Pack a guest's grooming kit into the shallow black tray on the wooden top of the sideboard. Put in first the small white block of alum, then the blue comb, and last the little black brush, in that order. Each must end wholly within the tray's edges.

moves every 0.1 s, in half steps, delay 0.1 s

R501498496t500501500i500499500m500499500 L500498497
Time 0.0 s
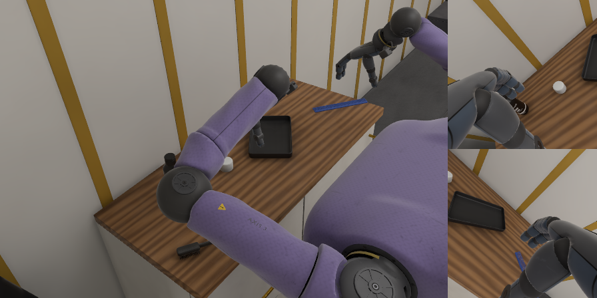C538 R582654517500600501425499566083t517489604i526592607m507592607e660655505 L500651454500600499575499434082t517511604i526408607m507408607e475622377

R491502495t500504501i500495500m500495500 L493498487
R474506489 L481498474
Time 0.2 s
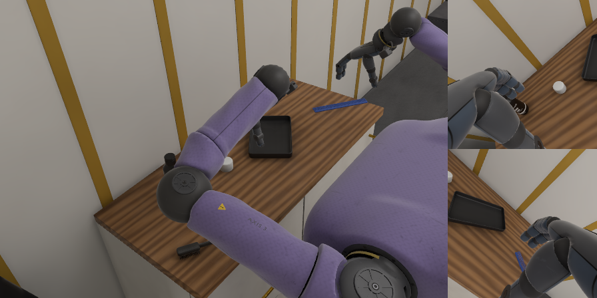C538 R582654517500600500425500566083t517490605i526591607m507591607e659655505 L499651454500600499575499434082t517511604i526408607m507408607e475622376

R450514483500502500500t500508501i500495500m500495500e445514523 L463498454
R427522475500504500500i500495500m500495500e427514528 L446498435
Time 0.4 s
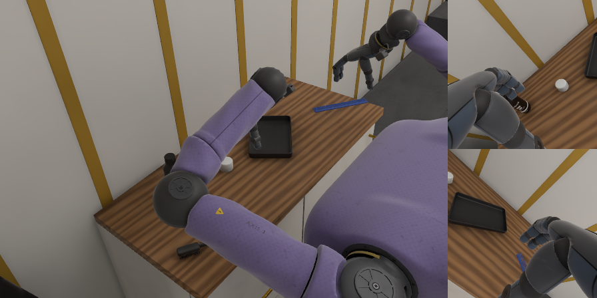C538 R577656516500600500425500567078t517493605i526587607m507587607e654657507 L496651450500600499575499434082t517511604i526408607m507408607e472623372

R414526471501504499500i500495500m500495500e413512528 L435496423
R404528470501504501500t500504501i500497500m500498500e409510524 L430496417
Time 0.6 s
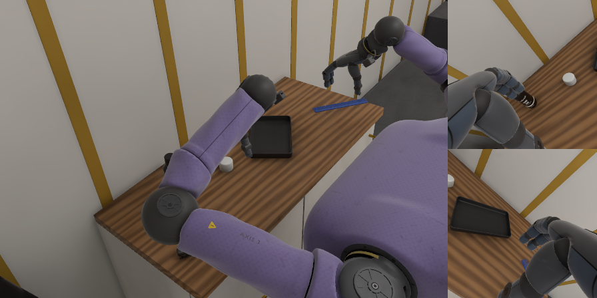C538 R567659513500600500426500568071t517498606i526584607m507584607e645658510 L489651442500600499575499434082t517511604i526408607m507408607e468624362

R404530470501506501500t500511501i500492500m500496500e409502518 L430496414
R404532470500506500500t500499500i500499500m500499500e406504513 L430498414
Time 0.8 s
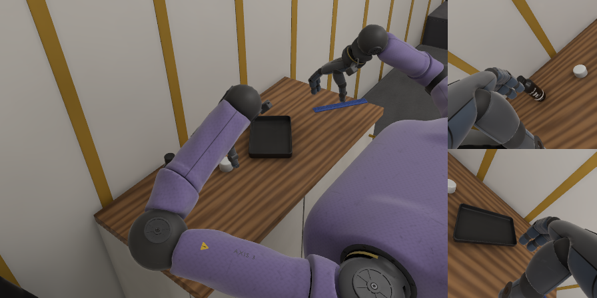C538 R557663510500600500428500569066t517501606i526583607m507583607e635658512 L481651433500600499575499434082t517511604i526408607m507408607e465626352

R404530470500506500500t500498499e404506506 L430498417
R404530470500506500500e408500501 L430498417
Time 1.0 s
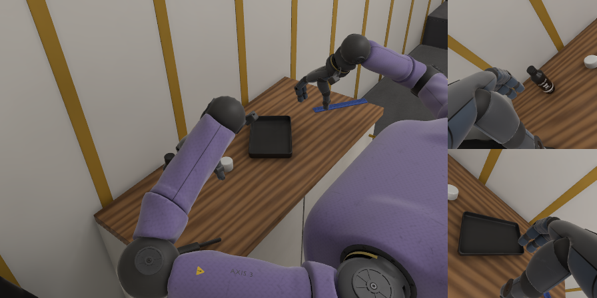C538 R546666507500600500430500571065t517501606i526581607m507581607e625659513 L473651424500600499575499434082t517511604i526408607m507408607e463629341

R406532472501506501500e409502494 L431496416
R406532472501506501500 L431498416
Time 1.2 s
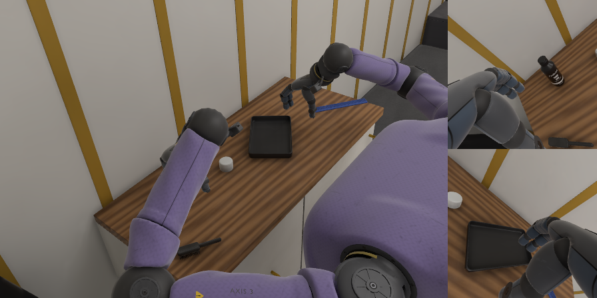C538 R536670505500600500431500573067t517499605i526582607m507582607e616659513 L466651415501600499575499434082t517511604i526408607m507408607e463631330

R406530472500506500500 L431496419
R406532472500506500500 L431498419
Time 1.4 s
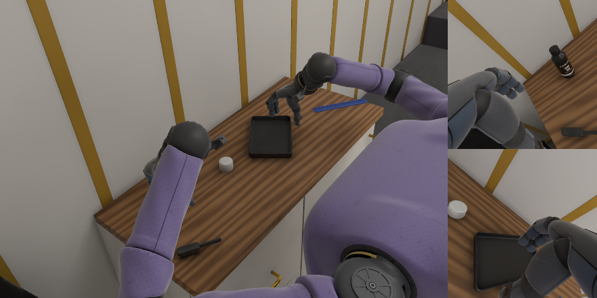C538 R525673502501600500433500574067t517499605i526582607m507582607e605660511 L458651407501600499575499434082t517511604i526408607m507408607e465634321

R406532472500506503500 L435496423
R406530472500506503500 L443496432
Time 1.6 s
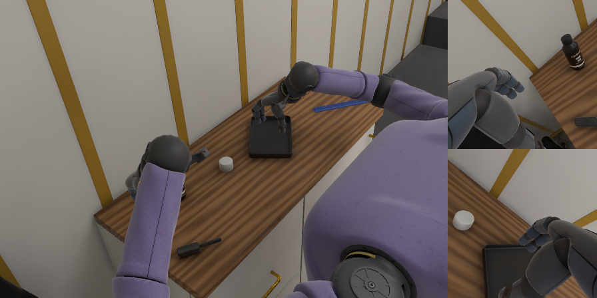C538 R515677499500600500435500576068t517499605i526582607m507582607e596662507 L451650398501600499575499434082t517511604i526408607m507408607e467636313

R407530473500506500500 L456496448
R407530473500504500500 L469498463
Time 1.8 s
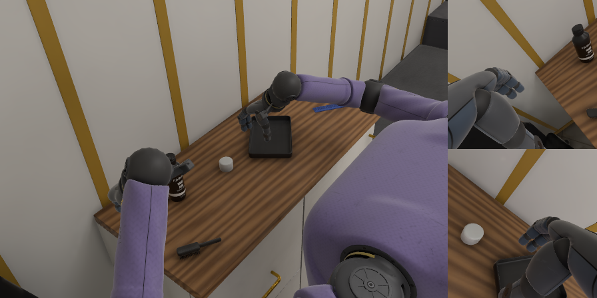C538 R505681496501600500436501577068t517499605i526582607m507582607e587663503 L445650392501600499575499434082t517511604i526408607m507408607e469637308

R413528476500504503500e425496454 L484498476
R424524478500504503500e436494457
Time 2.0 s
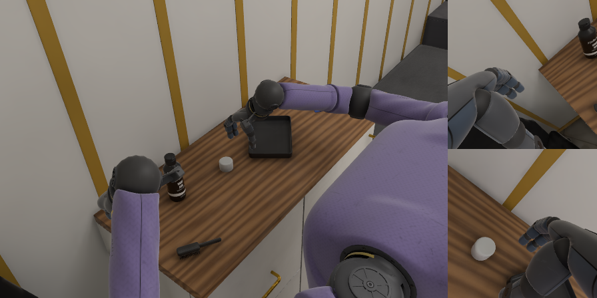C538 R495684493501600500437500578068t517499605i526582607m507582607e579662498 L443651389501600499575499434082t517511604i526408607m507408607e470638306

R446522485 L503496500
R467522491
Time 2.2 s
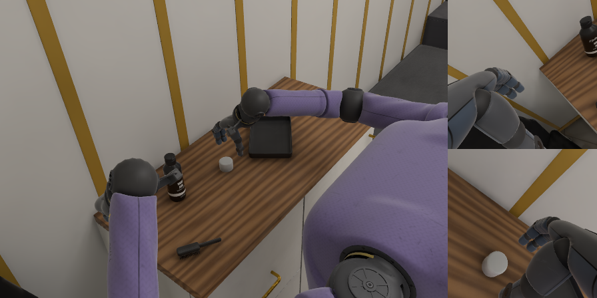C538 R488687491501600500438500579068t517499605i526582607m507582607e573662494 L443651389501600499575499434082t517511604i526408607m507408607e470638306

R487516496
R499506499
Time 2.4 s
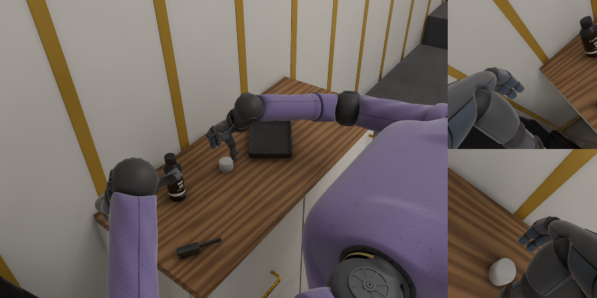C538 R486689491500600500438500579068t517499605i526582607m507582607e572663493 L443651389501600499575499434082t517511604i526408607m507408607e470638306

hold
hold
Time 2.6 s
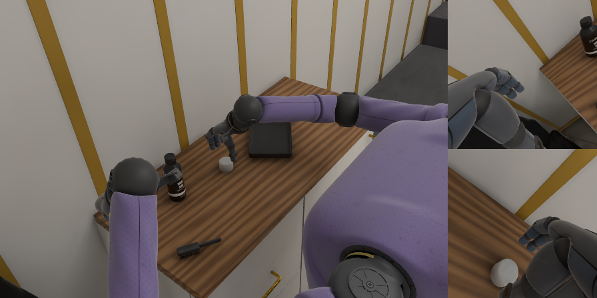C538 R486689491500600500438500579068t517499605i526582607m507582607e572663493 L443651389501600499575499434082t517511604i526408607m507408607e470638306

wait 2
R506496500 L506496500
R506494500 L506494500
R506494500500502500500
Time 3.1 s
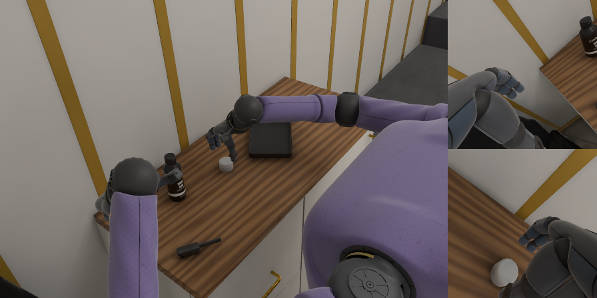C538 R486689491500600500438500579068t517499605i526582607m507582607e572663493 L443650389501600499575499434082t517511604i526408607m507408607e470638306

R504496501
hold
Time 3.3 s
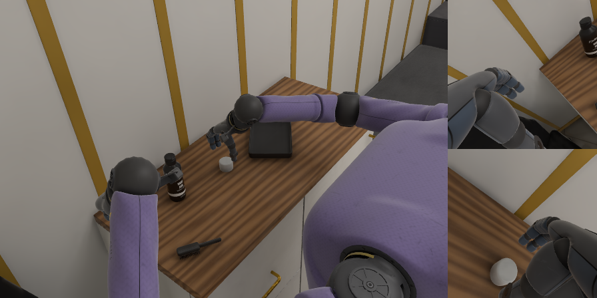C538 R486689491500600500439500579068t517499605i526582607m507582607e572663493 L443650389501600499575499434082t517511604i526408607m507408607e470638306

L504496501
R503504500t500506500i500495500m500495500
R503518500
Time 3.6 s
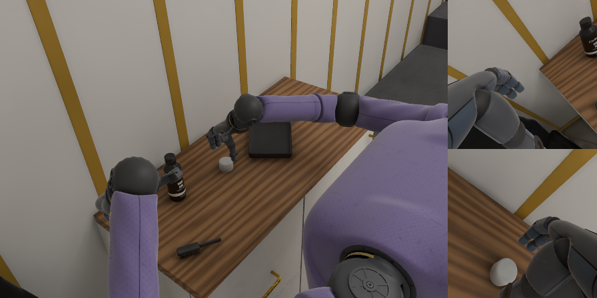C538 R486689491500600500439500579067t517499605i526582607m507582607e572663493 L443650389501600499575499434082t517511604i526408607m507408607e470638306

R503534500t500506500i500495500m500495500
R503542500t500506500i500495500m500495500
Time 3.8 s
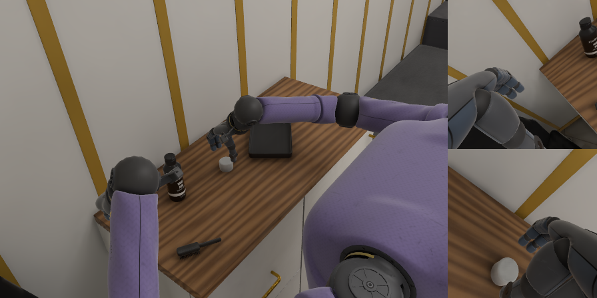C538 R486692491500600500439500579059t517503605i526578607m507578607e573665492 L443650389501600499575499434082t517511604i526408607m507408607e470638306

R503540500t500506500i500495500m500495500
R503530500t500505500i500495500m500495500
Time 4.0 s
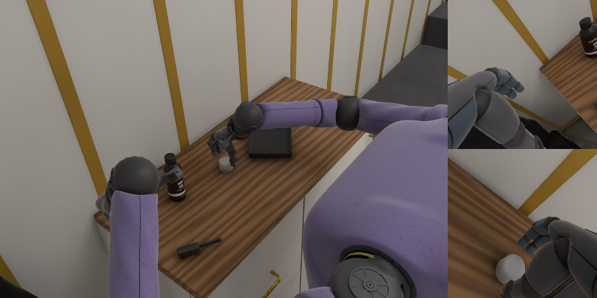C538 R486696491500600500439500579056t517505605i526577607m507577607e573666492 L443650389501600499575499434082t517511604i526408607m507408607e470638306

R504518501t500505500i500495500m500495500
R504508501t500505500i500495500m500495500
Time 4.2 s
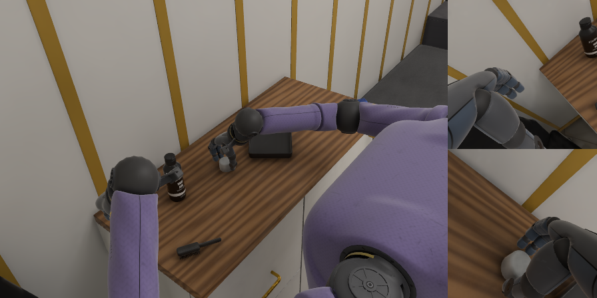C538 R486700491500600500439500579048t517509605i526573607m507573607e574669492 L443650389501600499575499434082t517511604i526408607m507408607e470638306

Ri500495500m500495500
Rt500504500i500495500m500495500
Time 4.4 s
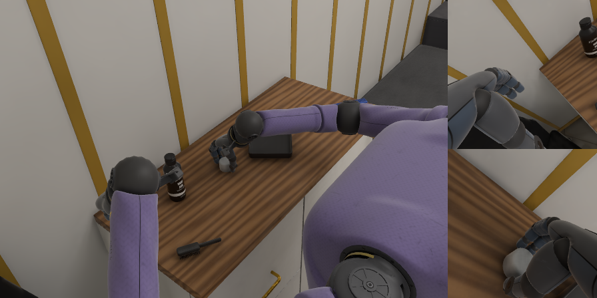C538 R486701491500600500439500579042t517512605i526570607m507570607e574669492 L443650389501600499575499434082t517511604i526408607m507408607e470638306

Rt500503500i500495500m500495500
Rt500504500i500495500m500495500
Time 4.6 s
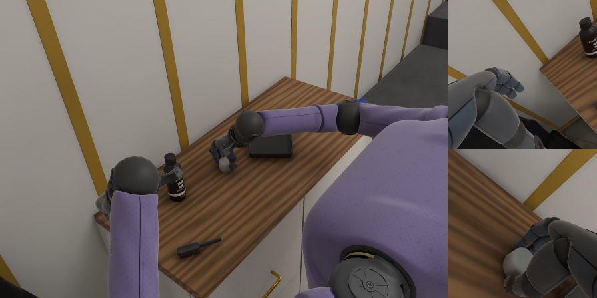C538 R486701491500600500439500579038t517514605i526567607m507567607e574669492 L443650389501600499575499434082t517511604i526408607m507408607e470638306

Rt500500501i500495500m500495500
Rt500499500i500499500m500499500
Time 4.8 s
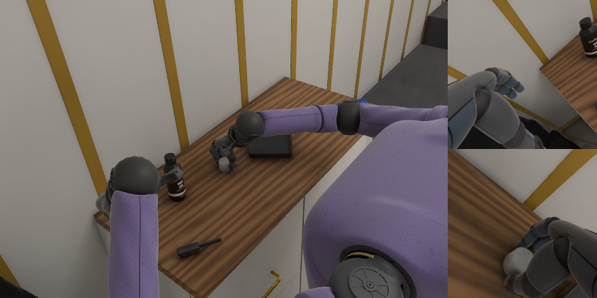C538 R486701491500600500439500579035t517514605i526565607m507565607e574669492 L443650389501600499575499434082t517511604i526408607m507408607e470638306

Rt501511498i500493498m500497499
Rt502525494i500486495m500493498
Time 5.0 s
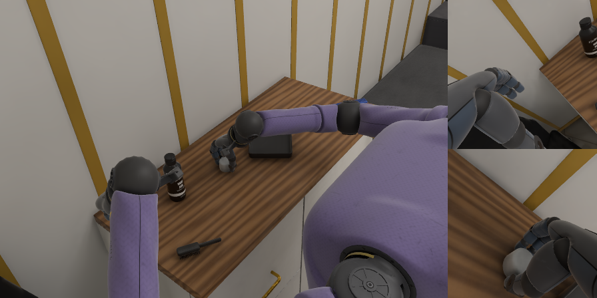C538 R486701491500600500439500579035t517513606i526564607m507564607e574669492 L443650389501600499575499434082t517511604i526408607m507408607e470638306

Rt503534489i500478491m500488496
hold
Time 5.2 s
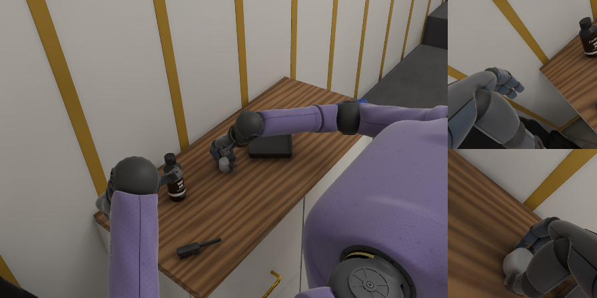C538 R486701491500600500439500579032t517516605i526563607m507563607e574669492 L443650389501600499575499434082t517511604i526408607m507408607e470638306

Rt503533489i500477491m500486496
Rm500487496
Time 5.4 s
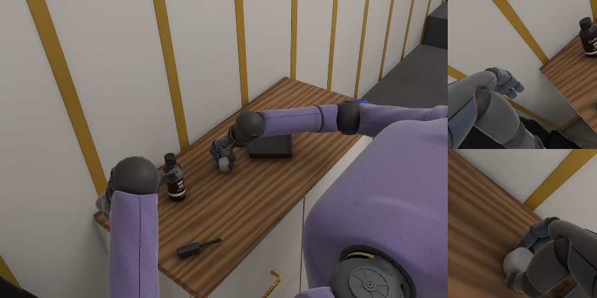C538 R486701491500600500439500579031t517516605i526563606m507563606e574669492 L443650389501600499575499434082t517511604i526408607m507408607e470638306

hold
R503490500
